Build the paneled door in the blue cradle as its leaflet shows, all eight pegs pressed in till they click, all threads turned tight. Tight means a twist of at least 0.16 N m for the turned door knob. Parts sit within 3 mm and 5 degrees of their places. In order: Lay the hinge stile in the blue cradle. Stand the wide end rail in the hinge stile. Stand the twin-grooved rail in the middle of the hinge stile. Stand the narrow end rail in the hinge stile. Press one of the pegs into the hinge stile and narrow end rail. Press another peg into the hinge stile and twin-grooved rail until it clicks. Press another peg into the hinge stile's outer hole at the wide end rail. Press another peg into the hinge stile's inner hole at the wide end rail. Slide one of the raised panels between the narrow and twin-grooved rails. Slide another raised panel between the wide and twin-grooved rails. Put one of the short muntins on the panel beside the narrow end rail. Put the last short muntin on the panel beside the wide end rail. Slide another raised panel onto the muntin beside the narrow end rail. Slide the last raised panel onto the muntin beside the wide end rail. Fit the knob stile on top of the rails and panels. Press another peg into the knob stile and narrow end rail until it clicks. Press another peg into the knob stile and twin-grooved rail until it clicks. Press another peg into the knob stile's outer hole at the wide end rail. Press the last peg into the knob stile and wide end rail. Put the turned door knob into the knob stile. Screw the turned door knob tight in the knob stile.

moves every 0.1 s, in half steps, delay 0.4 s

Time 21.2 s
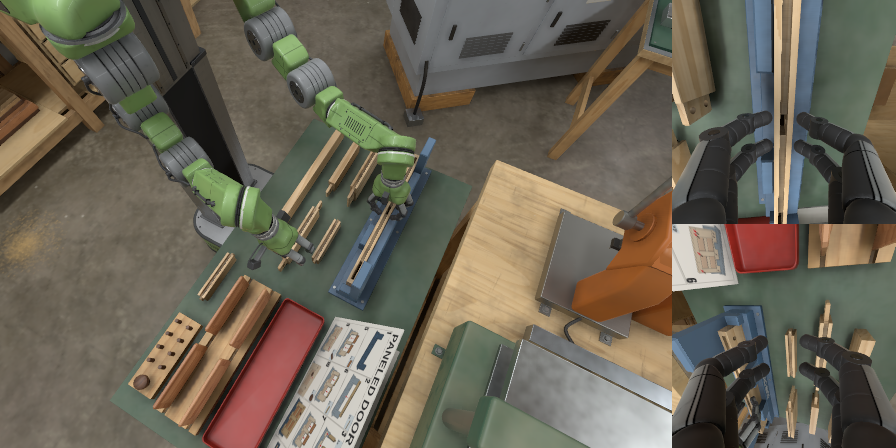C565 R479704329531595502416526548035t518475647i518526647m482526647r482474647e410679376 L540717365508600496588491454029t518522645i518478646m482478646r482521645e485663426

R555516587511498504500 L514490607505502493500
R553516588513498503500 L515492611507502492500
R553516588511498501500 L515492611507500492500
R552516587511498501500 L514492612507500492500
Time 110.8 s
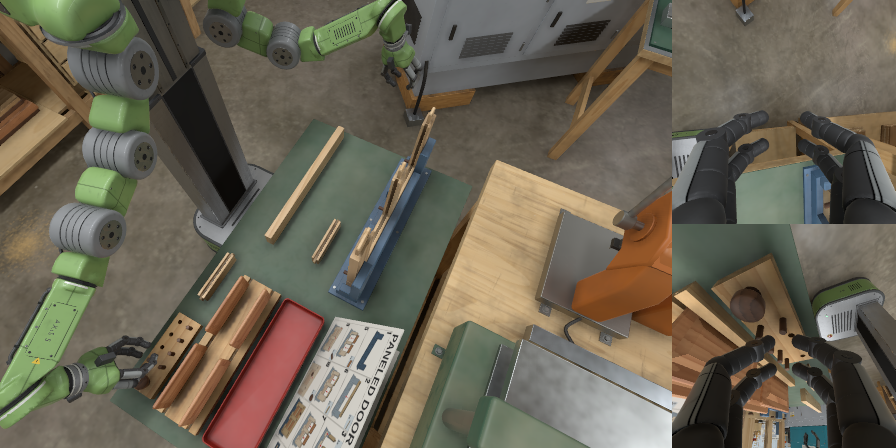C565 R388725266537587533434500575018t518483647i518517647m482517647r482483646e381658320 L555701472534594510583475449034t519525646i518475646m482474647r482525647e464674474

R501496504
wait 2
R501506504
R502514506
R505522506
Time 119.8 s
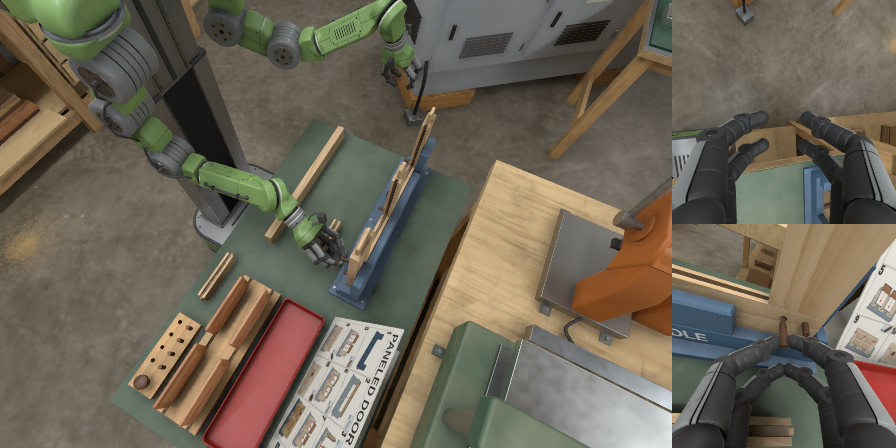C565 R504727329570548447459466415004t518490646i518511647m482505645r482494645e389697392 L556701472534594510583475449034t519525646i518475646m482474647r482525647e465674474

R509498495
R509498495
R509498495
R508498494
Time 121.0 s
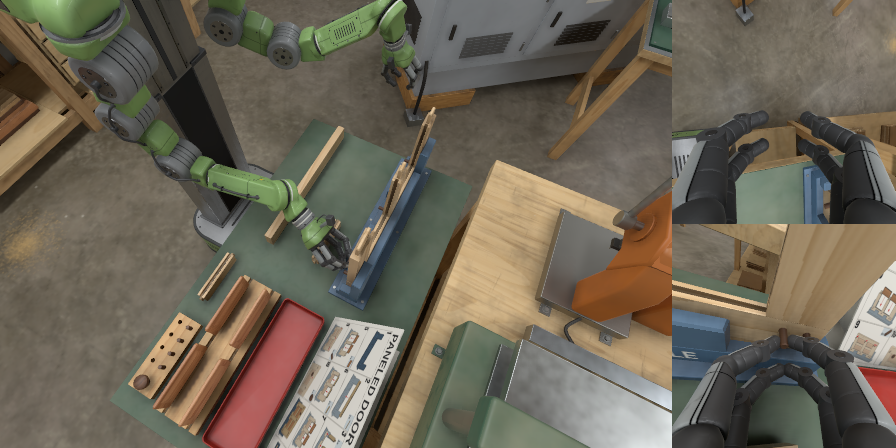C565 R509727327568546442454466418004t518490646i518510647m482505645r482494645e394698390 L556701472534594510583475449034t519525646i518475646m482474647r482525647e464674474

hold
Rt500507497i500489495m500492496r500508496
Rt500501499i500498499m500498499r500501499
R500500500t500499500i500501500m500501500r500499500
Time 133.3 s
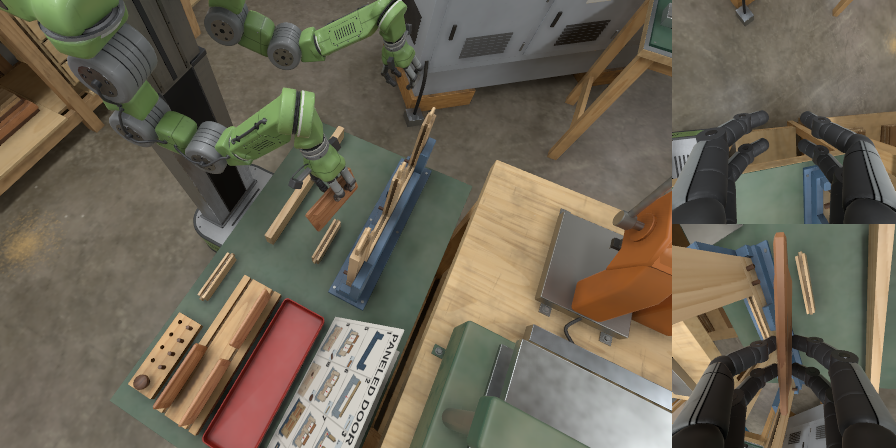C565 R505681360531595493430528565009t518489645i518513646m482513646r482488645e427671380 L556701472534594510583475449034t519525646i518475646m482474647r482525647e465675474

R579444550502488512500
R579442544499488511500
R580440538498486510500
R579440534498486510500
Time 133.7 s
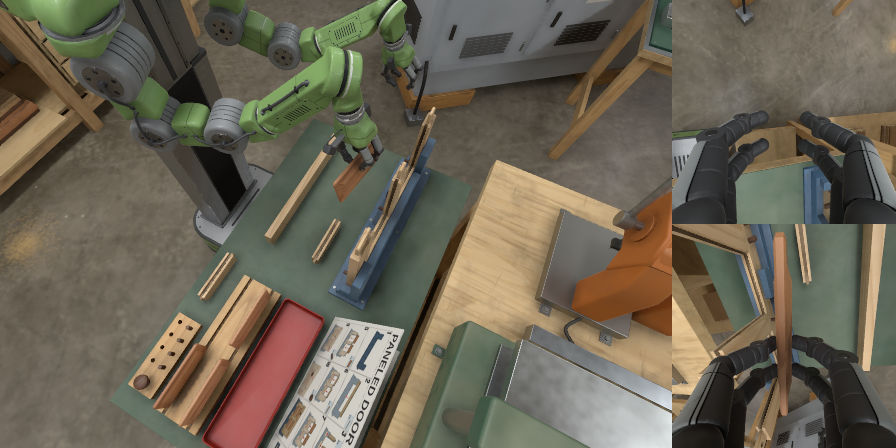C565 R520672376522597496424520561009t518489645i518513646m482513646r482488645e441657384 L556701472534594510583475449034t519525646i518475646m482474647r482525647e465675474

R572446529499488508500
R567452526498488507500
R556466519498490504500
R544484513500492503500
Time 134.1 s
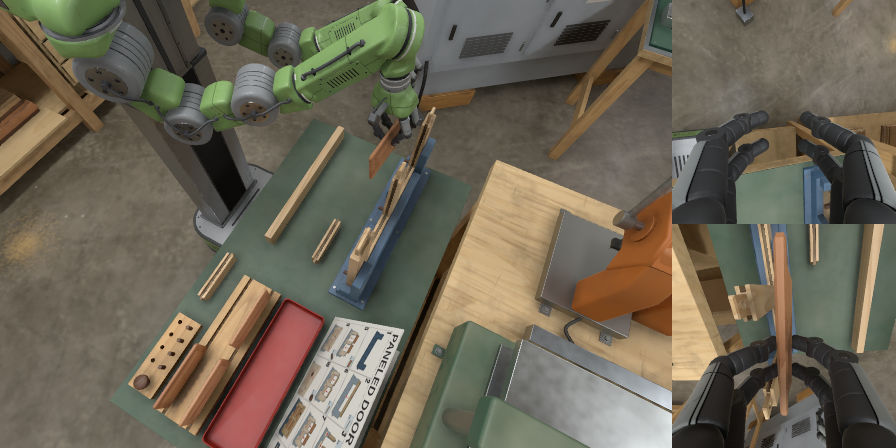C565 R538661386512599497416512554009t518489645i518513646m482513646r482488645e459637388 L556702472534594510583475449034t519525646i518475646m482474647r482525647e464675474

R529504507500496503500
R514516501500498500500
R503522497500498497500e496490498 Le504502499
R499520496
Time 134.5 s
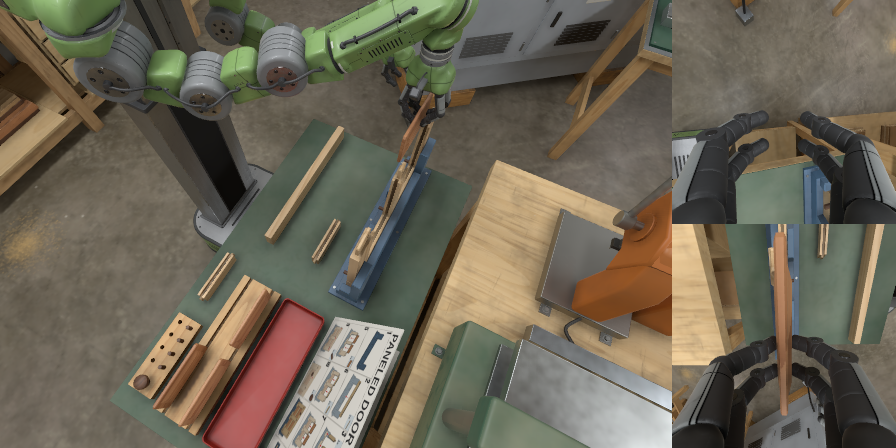C565 R550653391505600496412506548009t518489645i518513646m482513646r482488645e475619392 L556702472534594510583475449034t519525646i518475646m482474647r482525647e464675474

R496510495
hold
hold
hold
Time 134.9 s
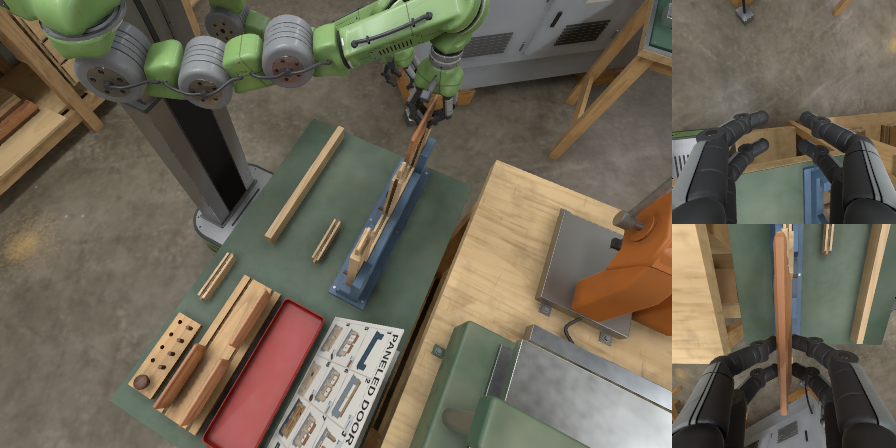C565 R555656393503600496411505545009t518489645i518513646m482513646r482488645e478614392 L556702472534594510583475449034t519525646i518475646m482474647r482525647e464675474

R494498499
Rt500531481i500454463m500454464r500542470
hold
R492496496
hold
R492498499
hold
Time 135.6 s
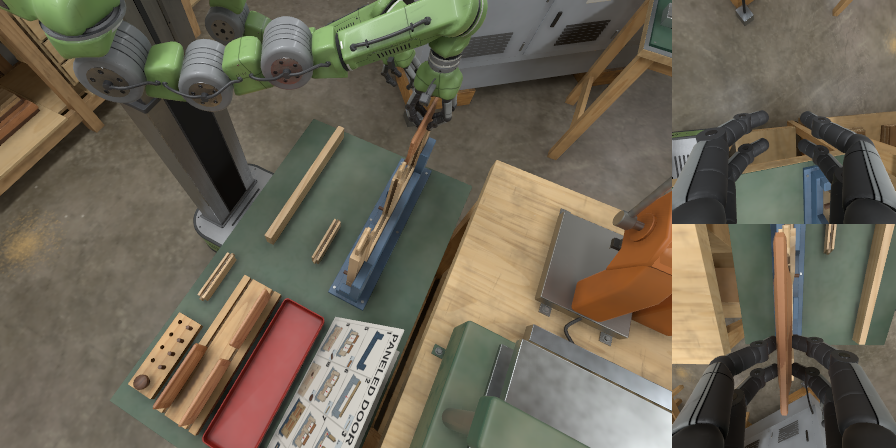C565 R555658392504600497411505545009t518489645i518513646m482513646r482488645e478615392 L556701472534594510583475449034t519525646i518475646m482474647r482525647e465675474

R494498499
hold
R494502499
R492508499
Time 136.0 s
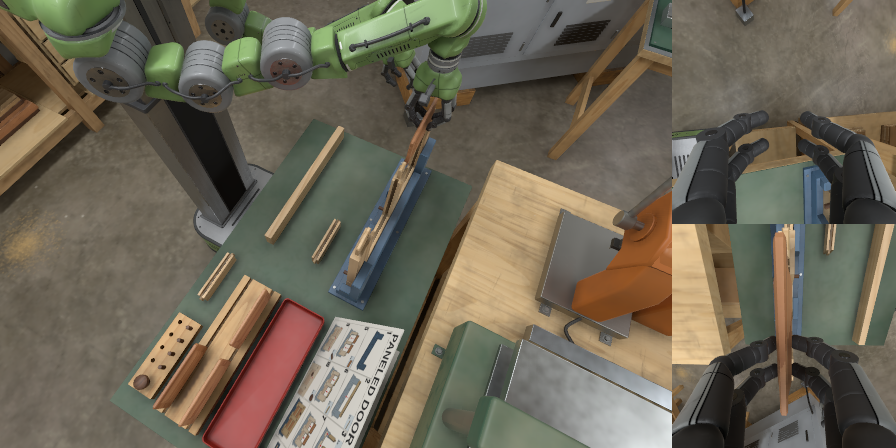C565 R555657392504600497411505545009t518489645i518513646m482513646r482488645e477615392 L556701472534594510583475449034t519525646i518475646m482474647r482525647e465675474

R492510499
R494510499
R496508498
R494510499
R494508499
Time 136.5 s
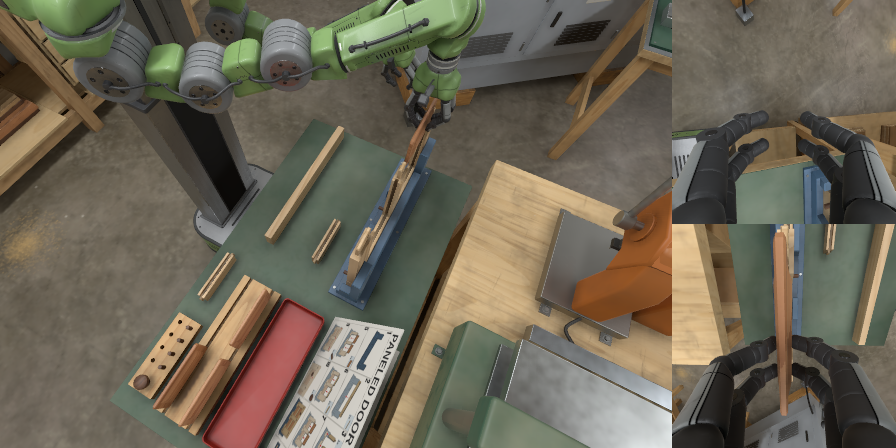C565 R555658392504600497411505545009t518489645i518513646m482513646r482488645e477616392 L556701472534594510583475449034t519525646i518475646m482474647r482525647e465675474

R494506499
hold
hold
R494500499
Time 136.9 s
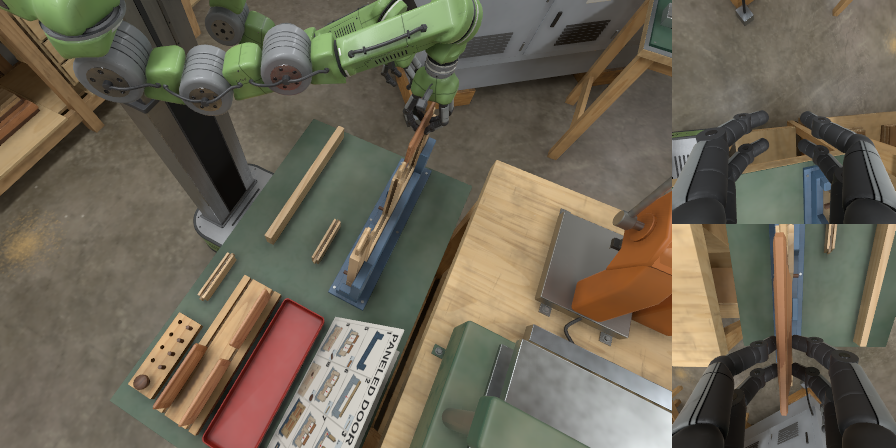C565 R554661392504600497411505545009t518489645i518513646m482513646r482488645e477619392 L556701472534594510583475449034t519525646i518475646m482474647r482525647e465675474

R494510499
R494526499
R496546498
R497560500
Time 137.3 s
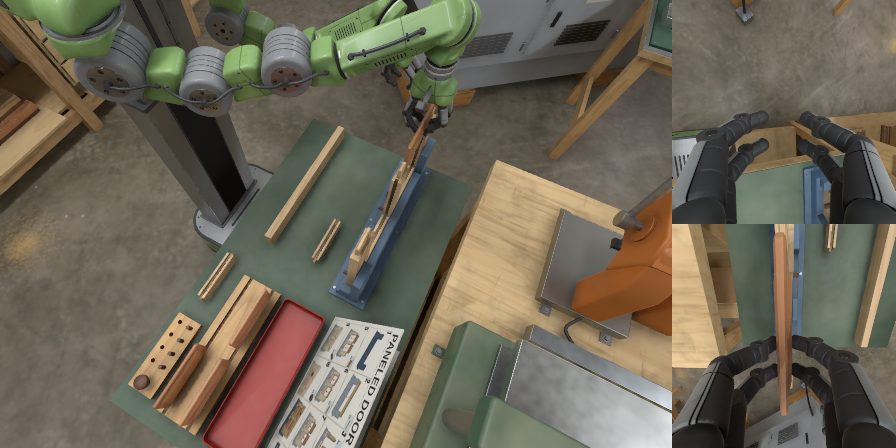C565 R554662392504600497411505545009t518489645i518513646m482513646r482488645e477620392 L556701472534594510583475449034t519525646i518475646m482474647r482525647e465675474

R496570498
R494572499500500500500
R494574499
R496574501
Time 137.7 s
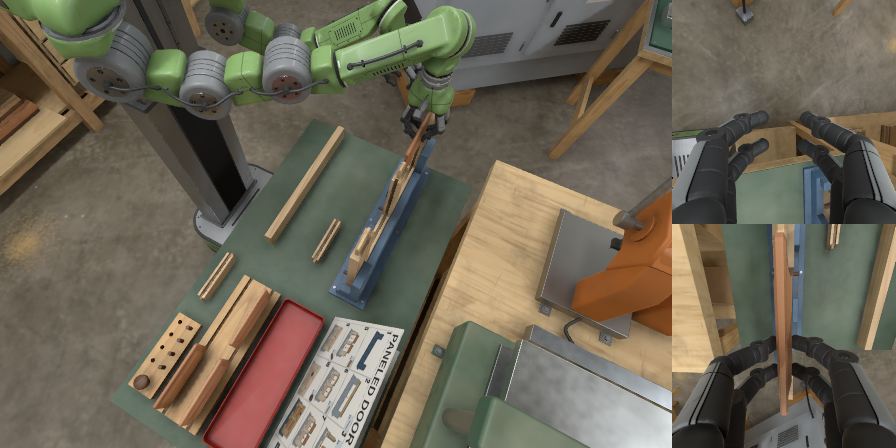C565 R554668392504600497411505545009t518489645i518513646m482513646r482488645e477625392 L556701472534594510583475449034t519525646i518475646m482474647r482525647e465675474

R497574500
R496572498
R496566498
R496556498e499532498
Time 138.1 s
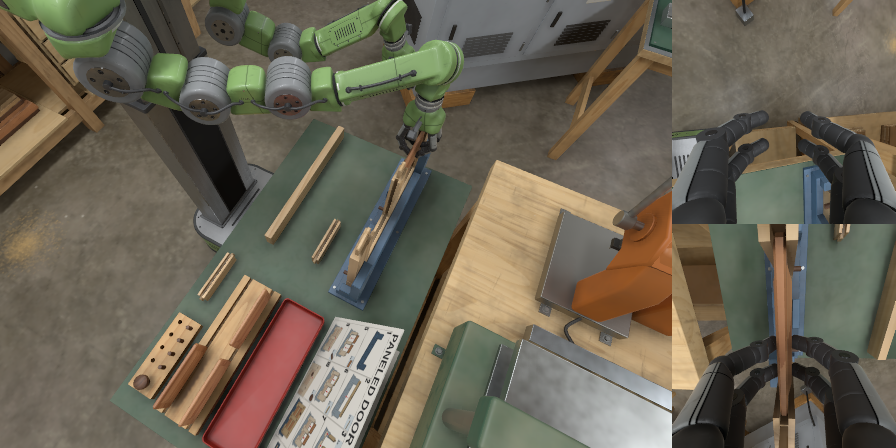C565 R554686392504600496411505545009t518489645i518513646m482513646r482488645e476636392 L556701472534594510583475449034t519525646i518475646m482474647r482525647e465675474

R497540500e500522500
R496528501
R496514501
R494510499
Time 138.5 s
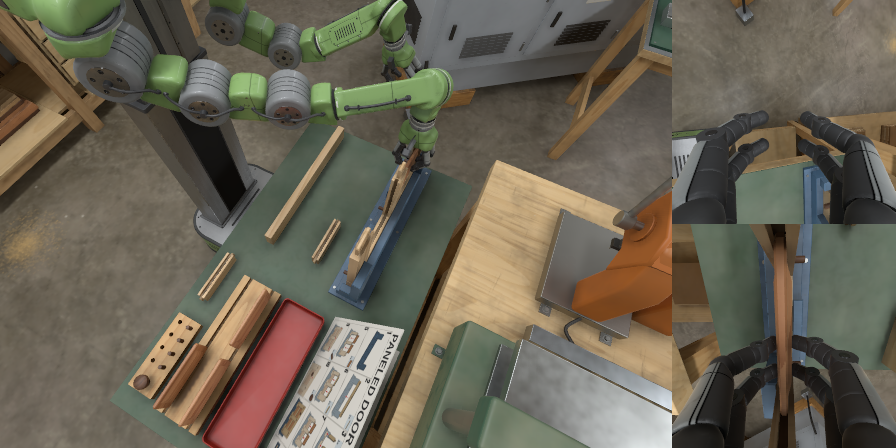C565 R554701392504600496411505545009t518489645i518513646m482513646r482488645e475644392 L556701472534594510583475449034t519525646i518475646m482474647r482525647e465675474

hold
hold
Rt500516493i500472485m500473486r500524489
R496498498t500501500i500499500m500499500r500501500
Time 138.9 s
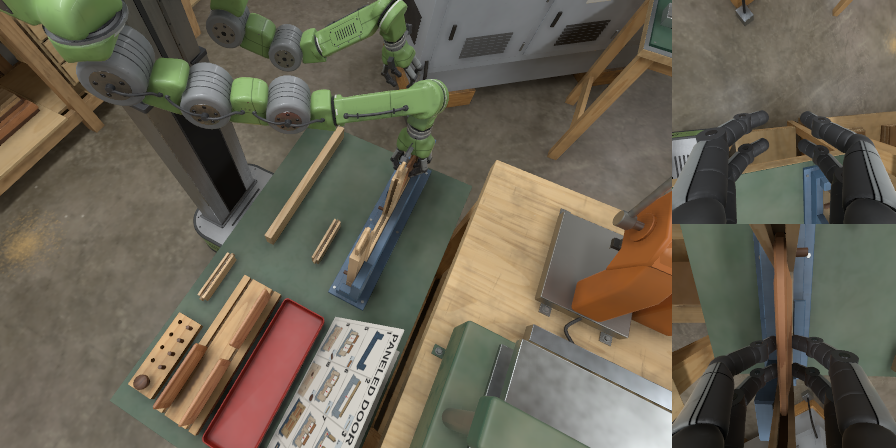C565 R554707392504600496411505545009t518489645i518513646m482513646r482488645e474648392 L556701472534594510583475449034t519525646i518475646m482474647r482525647e465676474

Rt500499500i500501500m500501500r500499500
Rt500499500i500501500m500501500
R496496501t500499499i500501499m500501499r500499499
R497490500t500498499i500502499m500502499r500498499
R496476498t500493500i500506500m500507500r500493500
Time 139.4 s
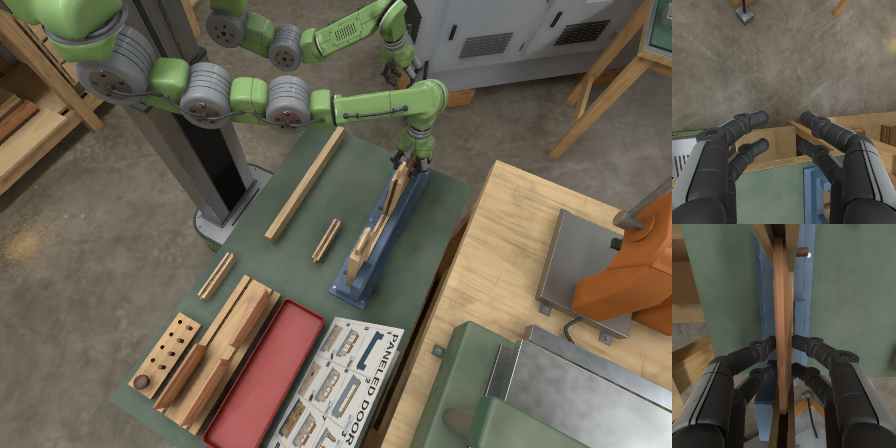C565 R554707392504600497411505545011t518487646i518514646m482514646r482487646e474648392 L556701472534594510583475449034t519525646i518475646m482474647r482525647e465676474

R494462499t500492501r500493501
R485450504t500495501m500504501
R475442510
R458446518
R442454527
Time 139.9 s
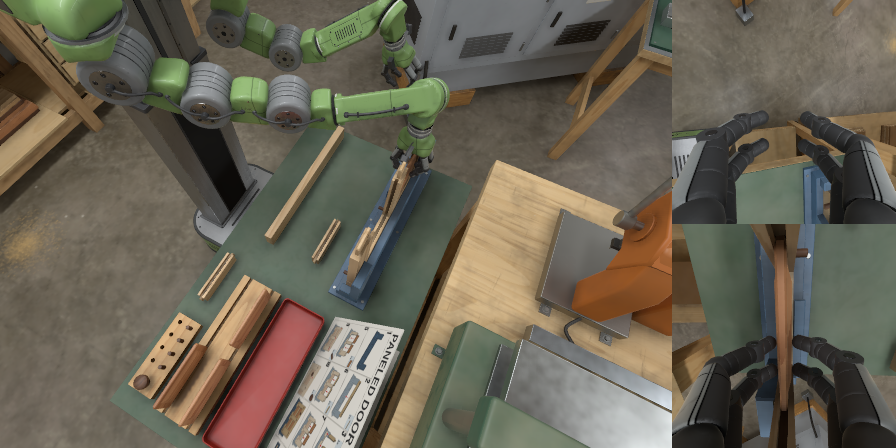C565 R555705392504600497411505545019t518483646i518518646m482518646r482483645e475647392 L556702472534594510583475449034t519525646i518475646m482474647r482525647e465676474

R426468526
R417482518t500499500
R415496497
R419504473
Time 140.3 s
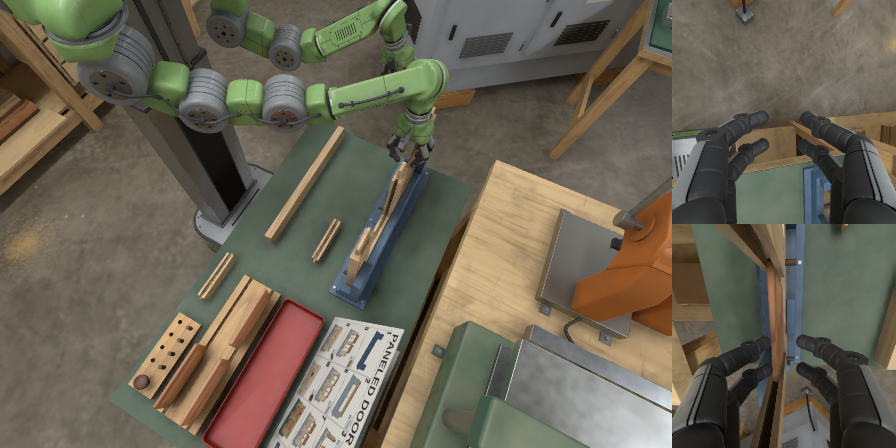C565 R551696394505600497411506545028t518478647i518522646m482522647r482478646e471649393 L556701472534594510583475449034t519525646i518475646m482474647r482525647e465676474

R428512445
R433518423
R435522413
R436522411
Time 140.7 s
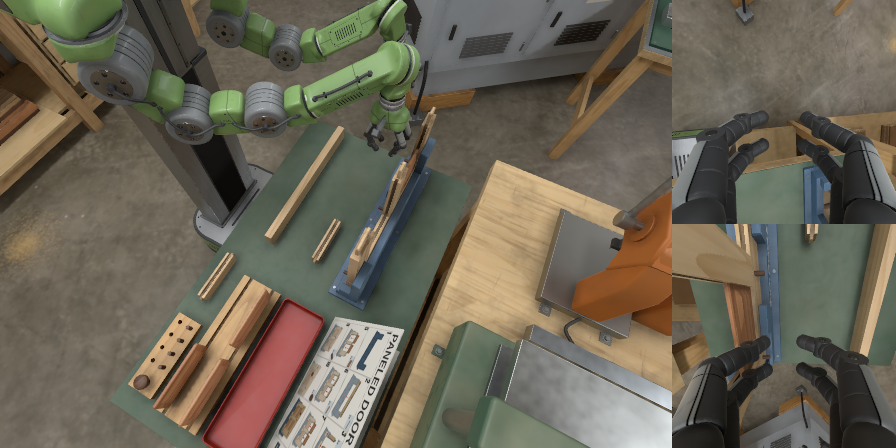C565 R536690398506600497411507545029t518478647i518522646m482522647r482478646e459656394 L556701472534594510583475449034t519525646i518475646m482474647r482525647e465676474

R436522411498502501500
R436522411
R434522409
R433520410
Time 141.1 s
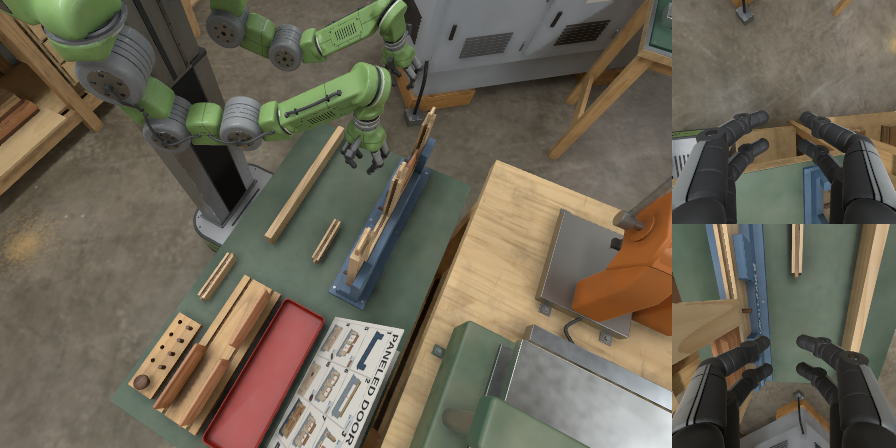C565 R521692386505600497411506545029t518477647i518522646m482522647r482478646e445661388 L556701472534594510583475449034t519525646i518475646m482474647r482525647e465676474

R433520410
R434518412
R434518412
R432516413499500498500
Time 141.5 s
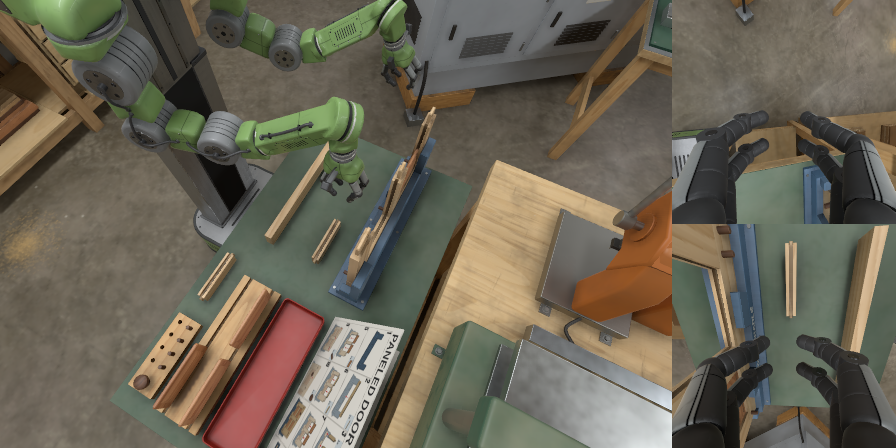C565 R506698365506600497411506546029t518477647i518522646m482522647r482478646e433666381 L556701472534594510583475449034t519525646i518475646m482474647r482525647e465676474

R431516414
R431514414
R431514414497500500500e469488487 Le502502499
R431516414
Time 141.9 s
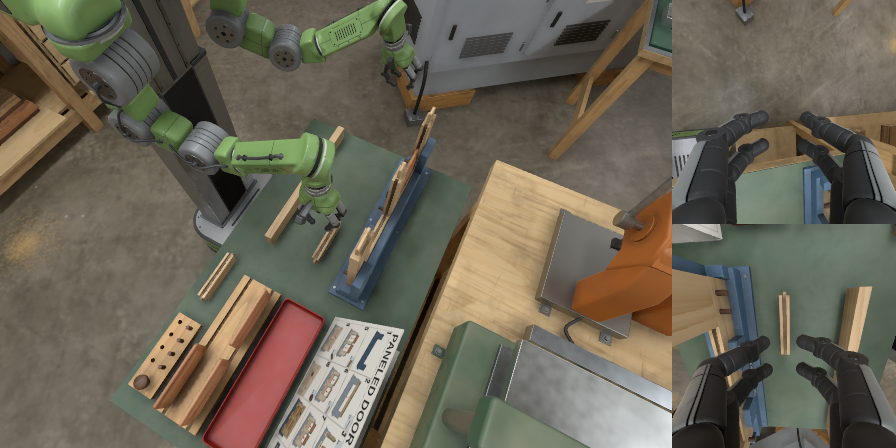C565 R493702346505600497411506546029t518477647i518522646m482522647r482478646e424668377 L556701472534594510583475449034t519525646i518475646m482474647r482525647e465676474

R431518417
R429520418499500498500
R429518418497500497500
R432520422
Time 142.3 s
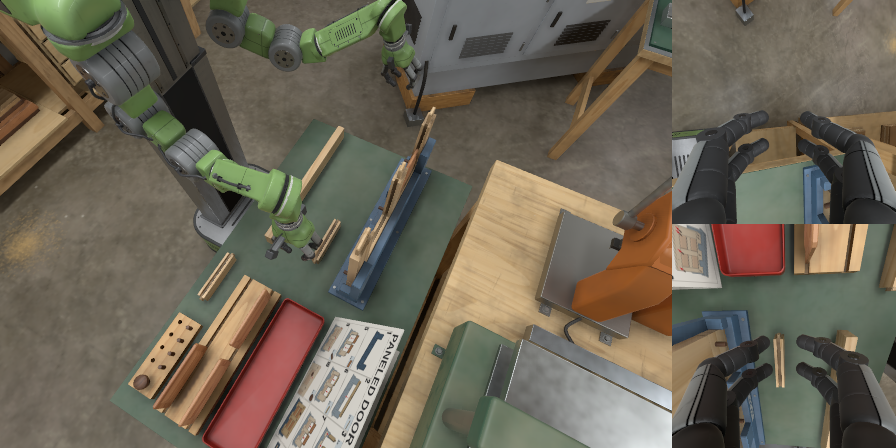C565 R480704329507600497412507546029t518477647i518522646m482522647r482478646e417669373 L556701472534594510583475449034t519525646i518475646m482474647r482525647e465676474

R439518431496500498500
R448516445
R462510459499502498500
R474506475
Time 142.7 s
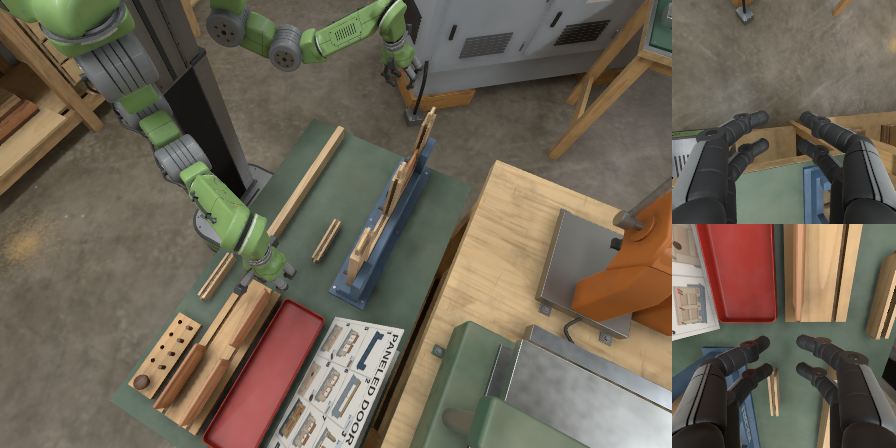C565 R463709309509600496412509546029t518477647i518522646m482522647r482478646e412670369 L556701472534594510583475449034t519525646i518475646m482474647r482525647e465676474

R487502487
hold
hold
hold
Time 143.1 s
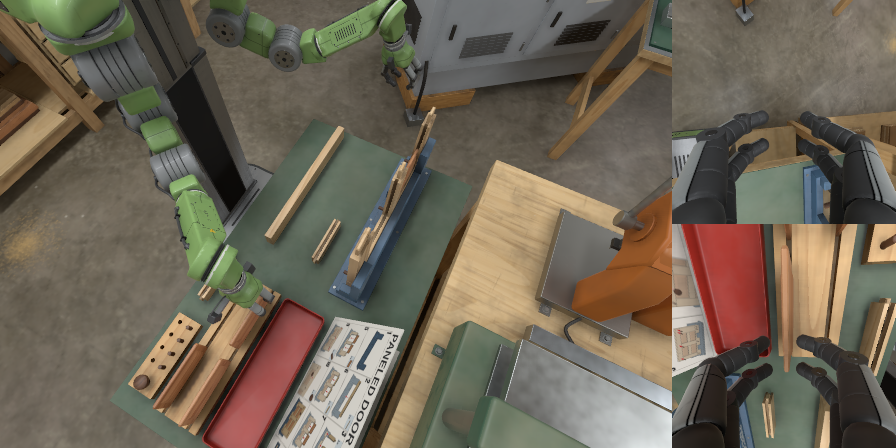C565 R453713297510599495412511546029t518477647i518522646m482522647r482478646e410671364 L556701472534594510583475449034t519525646i518475646m482474647r482525647e465676474

hold
hold
R503500503
hold
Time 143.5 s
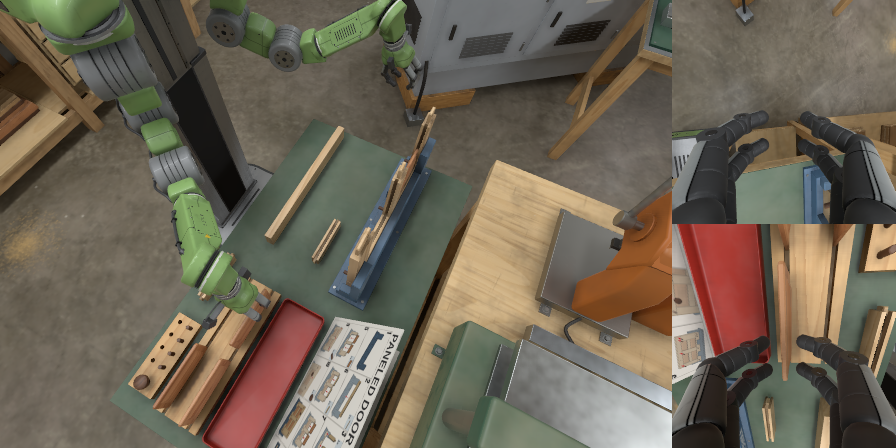C565 R451713295510599495412511546029t518477647i518522646m482522647r482478646e410671363 L556701472534594510583475449034t519525646i518475646m482474647r482525647e465676474

hold
R500498503
hold
hold
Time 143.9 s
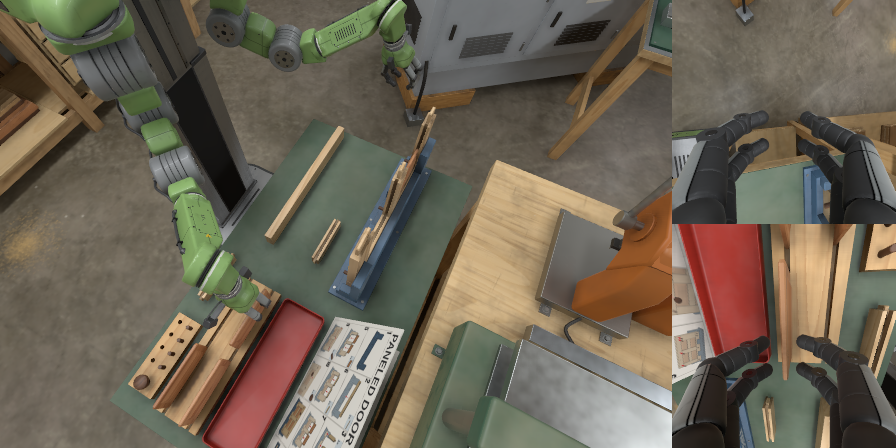C565 R451713295510599495412511546029t518477647i518522646m482522647r482478646e410671363 L556701472534594510583475449034t519525646i518475646m482474647r482525647e465676474

R498508501
R500524500
R500540500499498498500
R500552500t500501500m500498500
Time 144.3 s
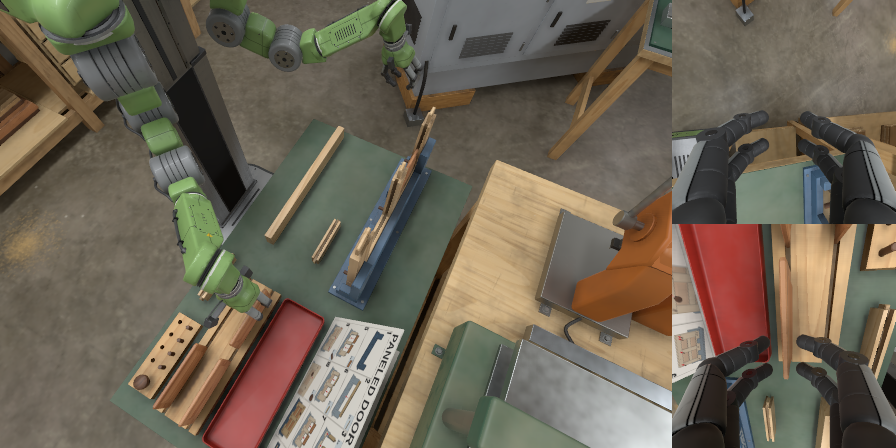C565 R452713295510599495412511546029t518477647i518522646m482522647r482478646e410671363 L556701472534594510583475449034t519525646i518475646m482474647r482525647e465676474

R498546501t500505500i500496500m500494500r500504500
R500530500
R498514501t500505500i500496500m500494500r500504500
R500504503t500505500i500496500m500494500r500504500
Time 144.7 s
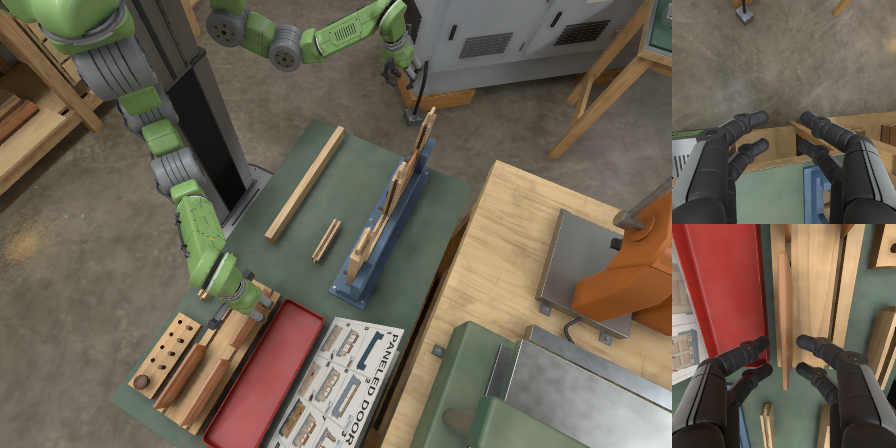C565 R452720295510599495412512546029t518477647i518522646m482522647r482478646e409674364 L556701472534594510583475449034t519525646i518475646m482474647r482525647e465676474

Rt500505500i500496500m500494499r500504500
Rt500505500i500496500m500499499r500504500
Rt500500499i500496500r500504500
R498498501t500503499i500498499m500495498r500502499
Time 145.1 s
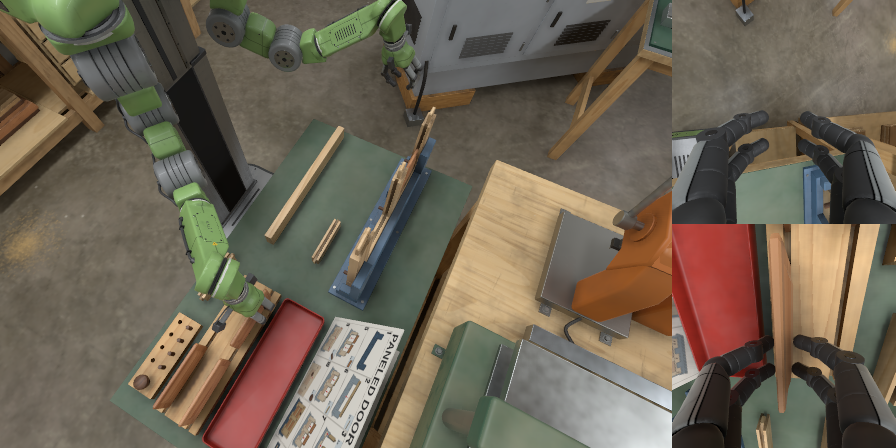C565 R452726295511599495412512546019t518483647i518518646m482516647r482482646e409677365 L556701472534594510583475449034t519525646i518475646m482474647r482525647e465676474

R498482501t500517492i500478489m500475488r500521490
R498458501t500529484i500462476m500459475r500538476
R498434501t500535478i500455467m500453465r500545467
R498424501t500533478
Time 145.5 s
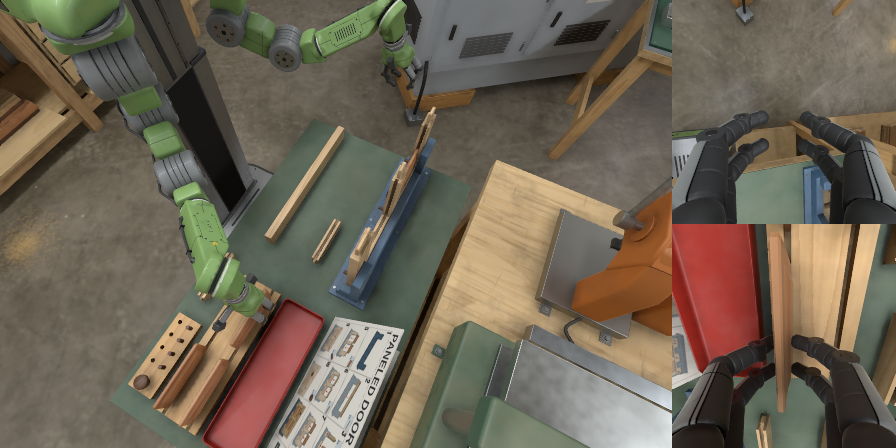C565 R452726295511599495412512546014t518485647i518515647m482515647r482485647e409677365 L556701472534594510583475449034t519525646i518475646m482474647r482525647e465676474

R498440501
Rt500532479r500543468
R498494501
hold
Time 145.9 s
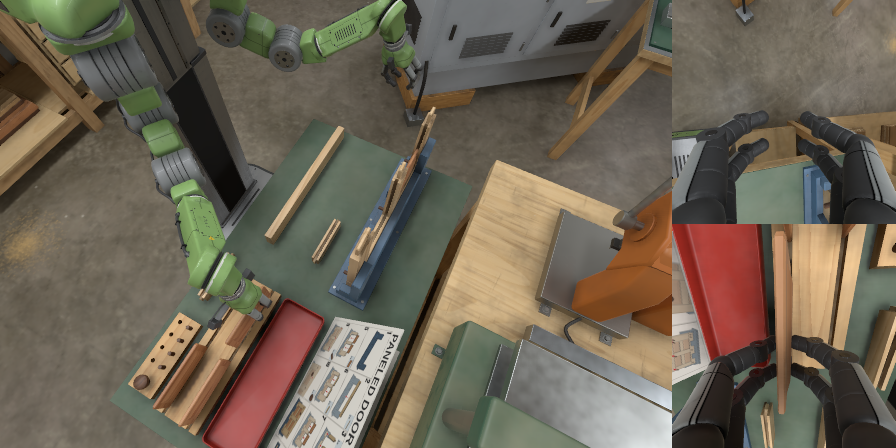C565 R452716295511599495412512546009t518488646i518513645m482512646r482487645e409674364 L556701472534594510583475449034t519525646i518475646m482474647r482525647e465676474

hold
R505494506
R513488513
R527480524
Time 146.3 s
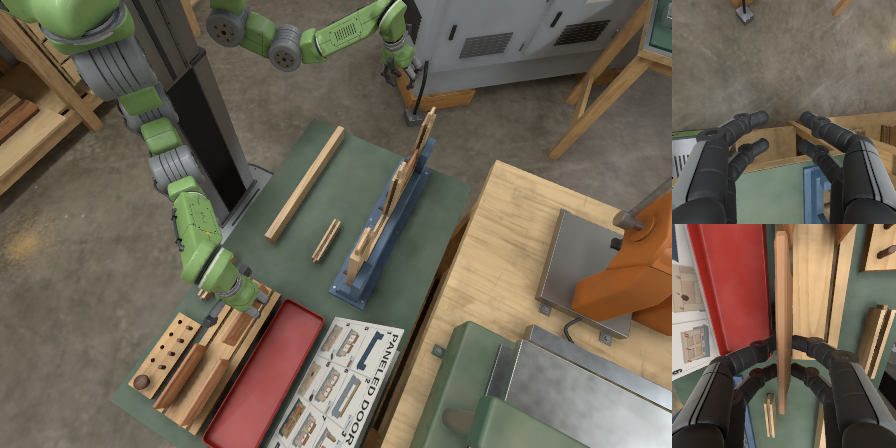C565 R452711295511599495412512546009t518488645i518513645m482512646r482487645e410671363 L556701472534594510583475449034t519525646i518475646m482474647r482525647e465676474

R542472533
R558462543500500503500
R570456549500502503500
R579454550
R581454550500504500500
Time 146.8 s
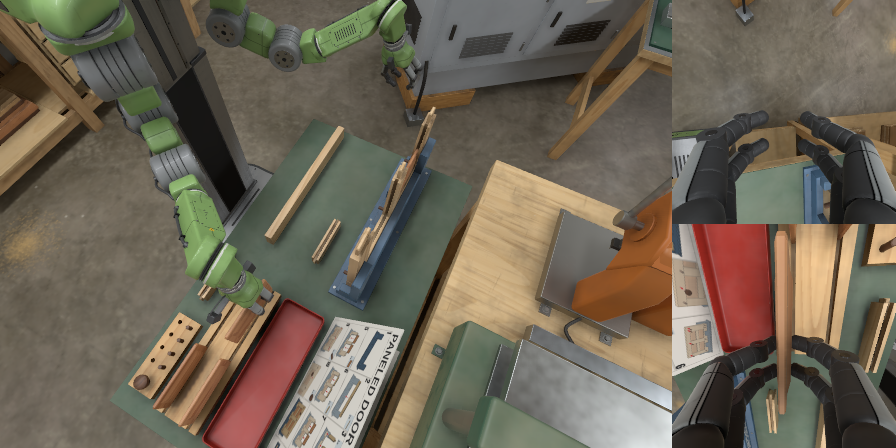C565 R455709298511599495412512546009t518488645i518513645m482512646r482487645e411670364 L555701472534594510583475449034t519525646i518475646m482474647r482525647e465676474

R583454551498506501500
R583454551498506501500
R577452554498506501500
R571448559498508501500
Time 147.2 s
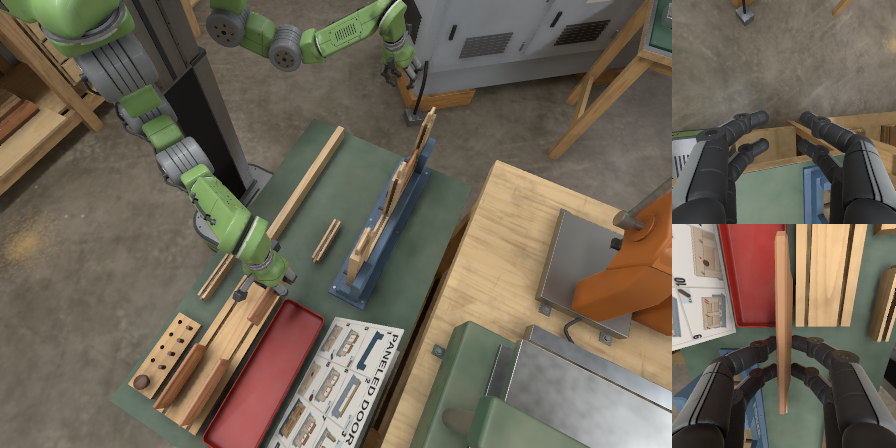C565 R470700307509599494412511546009t518488645i518513645m482512646r482488645e417666365 L556701472534594510583475449034t519525646i518475646m482474647r482525647e465676474

R563444562
R560440565500502500500
R557436564
R556434560500498500500
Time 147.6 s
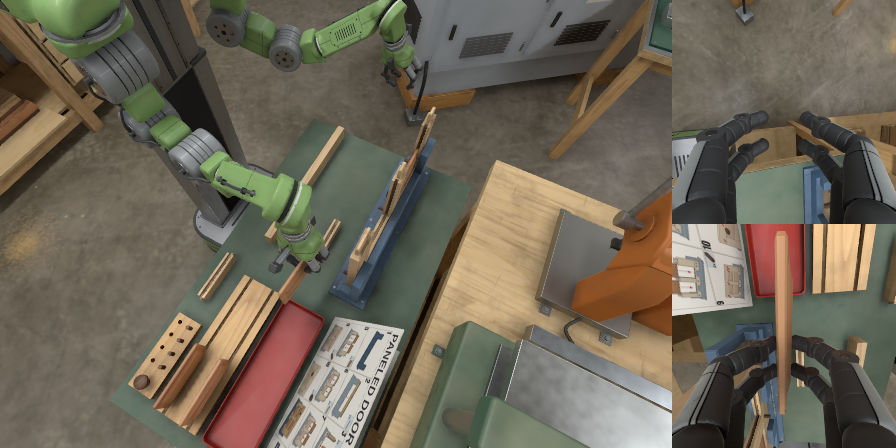C565 R488691318507599493414510550009t518488645i518513645m482512646r482488645e427659366 L556701472534594510583475449034t519525646i518475646m482474647r482525647e465676474

R560432555500496500500
R563430549502494499500
R566430544502492499500t500532480i500455467m500454466
R568430540502492499500
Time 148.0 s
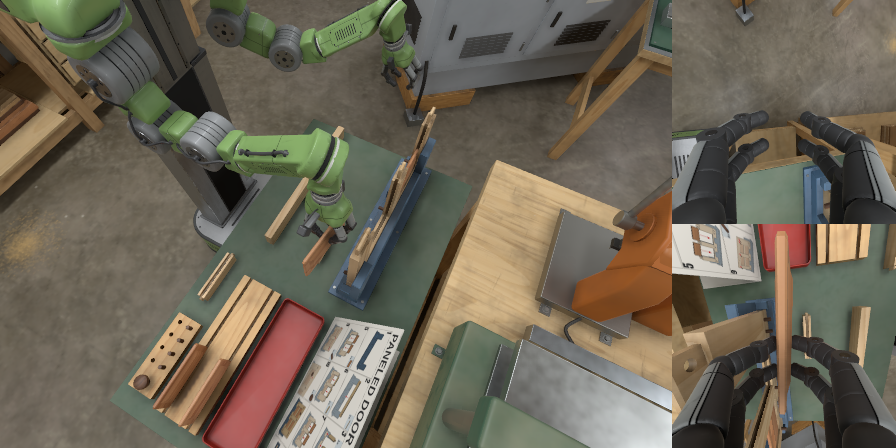C565 R501679331506600492415509553009t518488645i518513645m482512646r482488645e436649369 L556701472534594510583475449034t519525646i518475646m482474647r482525647e465676474

R566436534502492499500
R561444531503494497500
R550462524503494497500
R538484518
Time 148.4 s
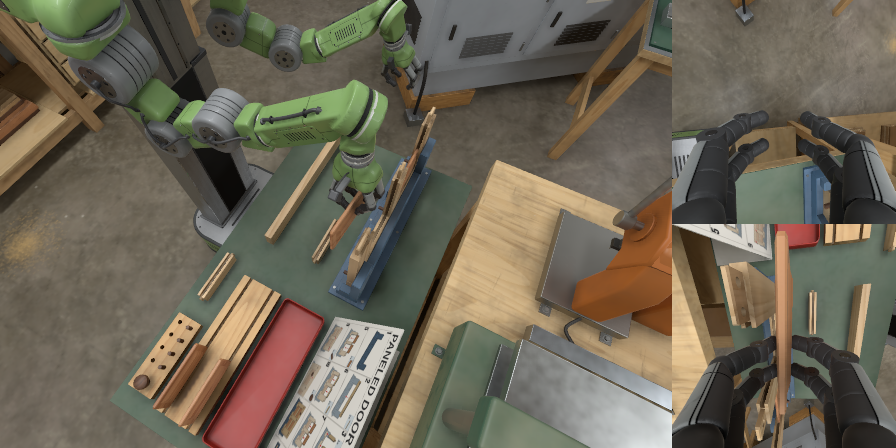C565 R515664342505600493413508549009t518488645i518513645m482512646r482488645e447635371 L556701472534594510583475449034t519525646i518475646m482474647r482525647e465676474

R523504510500496497500
R510520502
R500522500
R497518500
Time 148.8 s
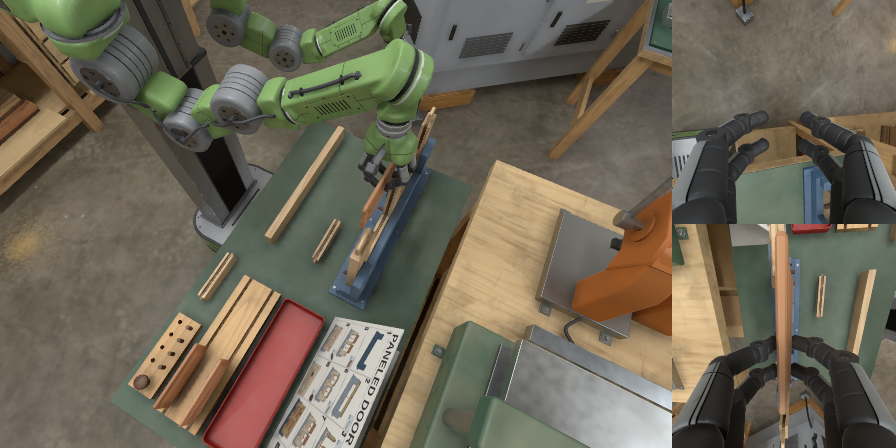C565 R529653349505600495411507545009t518488645i518513645m482512646r482488645e458623372 L556701472534594510583475449034t519525646i518475646m482474647r482525647e465676474

R497508500
hold
hold
hold
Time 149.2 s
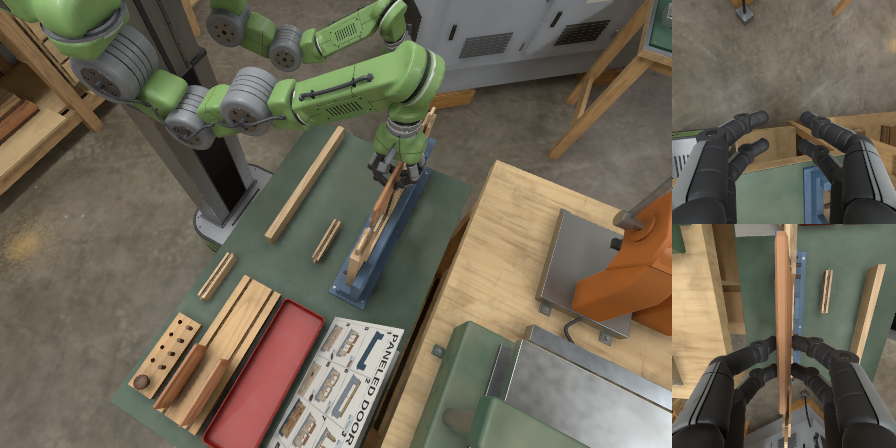C565 R533656351506600495410507544009t518488645i518513645m482512646r482488645e461626372 L556701472534594510583475449034t519525646i518475646m482474647r482525647e465676474

hold
R493500498
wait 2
Ri500455466r500543469
hold
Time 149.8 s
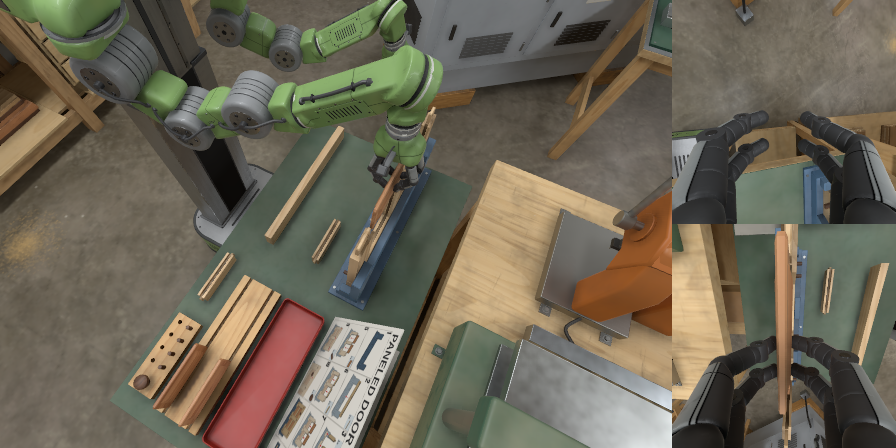C565 R533657351506600495410508544009t518488645i518513645m482512646r482488645e461627372 L556701472534594510583475449034t519525646i518475646m482474647r482525647e465676474

hold
R496500498
R496504498
R494508499498500501500
R496510501
R496510501
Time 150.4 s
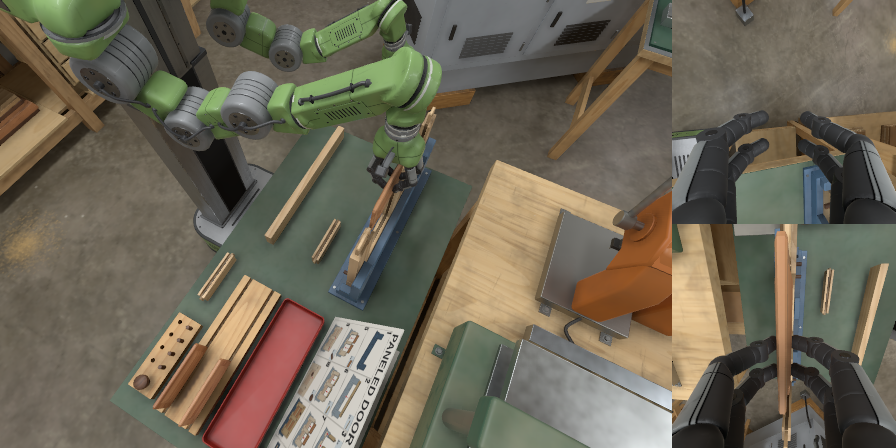C565 R533658350506600495410508544009t518488645i518513645m482512646r482488645e461627372 L556701472534594510583475449034t519525646i518475646m482474647r482525647e465676474

R497510500
R497510500
hold
R496502501
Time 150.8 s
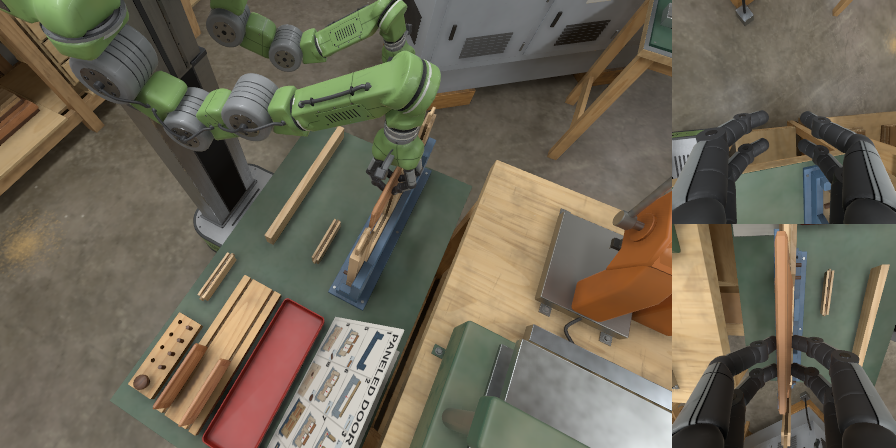C565 R532660350506600495410507544009t518488645i518513645m482512646r482488645e461629372 L556701472534594510583475449034t519525646i518475646m482474647r482525647e465676474

hold
hold
R497498500
R497510500
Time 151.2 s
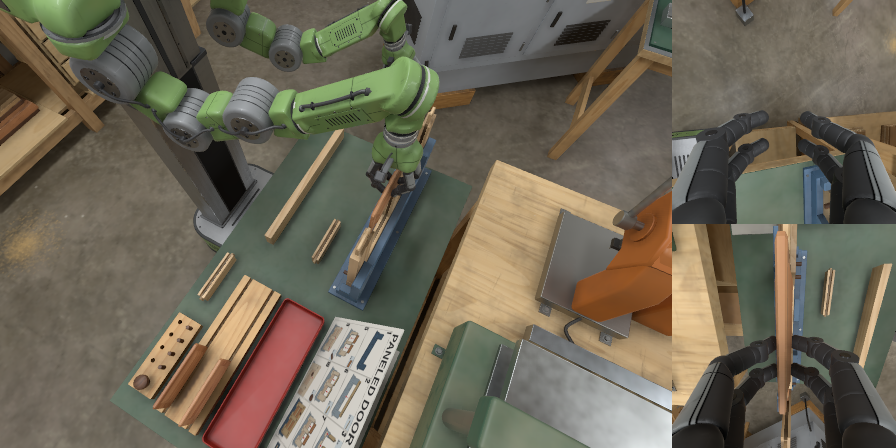C565 R533662350506600495410507544009t518488645i518513645m482512646r482488645e461631372 L556701472534594510583475449034t519525646i518475646m482474647r482525647e465676474

R497524500
R497546500
R497562500
R496572498
R497572500
